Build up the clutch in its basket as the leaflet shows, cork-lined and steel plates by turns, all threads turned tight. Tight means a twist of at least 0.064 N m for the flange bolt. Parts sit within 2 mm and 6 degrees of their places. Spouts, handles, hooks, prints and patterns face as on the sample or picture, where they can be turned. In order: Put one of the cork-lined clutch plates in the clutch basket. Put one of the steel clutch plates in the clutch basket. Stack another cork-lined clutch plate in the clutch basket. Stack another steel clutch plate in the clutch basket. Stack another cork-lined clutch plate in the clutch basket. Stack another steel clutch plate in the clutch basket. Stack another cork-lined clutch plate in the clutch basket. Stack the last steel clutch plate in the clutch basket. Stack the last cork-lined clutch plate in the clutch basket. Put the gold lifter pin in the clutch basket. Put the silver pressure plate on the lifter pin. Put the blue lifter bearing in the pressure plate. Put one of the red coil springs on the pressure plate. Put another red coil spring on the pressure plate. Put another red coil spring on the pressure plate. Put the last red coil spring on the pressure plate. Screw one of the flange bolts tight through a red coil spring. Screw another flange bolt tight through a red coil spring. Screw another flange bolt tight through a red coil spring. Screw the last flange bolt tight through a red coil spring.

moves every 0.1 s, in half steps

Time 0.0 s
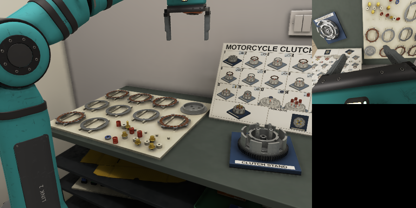C521 R521531467500600500406500534110

R497498499
E492490
E474465
E449431
E425400
E413384
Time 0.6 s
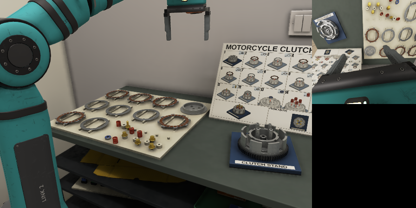C521 R521531467500600500406500534110

E414387
E432409
E457443
hold
hold
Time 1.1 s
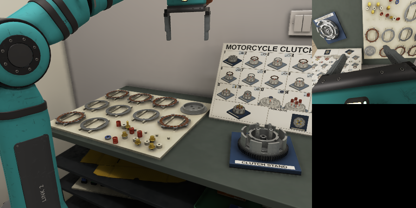C521 R521531467500600500406500534110

hold
hold
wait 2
E502504
E509522
E522552
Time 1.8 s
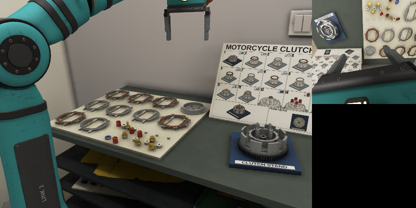C521 R521531467500600500406500534110

E537587
E551618
E560639
E563647
E560640
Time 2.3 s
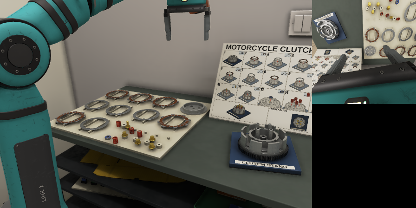C521 R521531467500600500406500534110

E550619
E536585
hold
hold
hold
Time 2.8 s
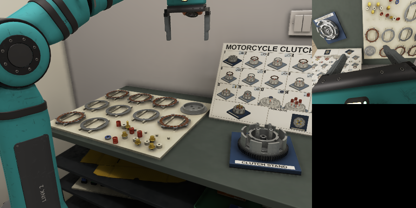C521 R521531467500600500406500534110

hold
hold
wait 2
R496512499500492500460
R492528503500482500460
R489552506500468500460
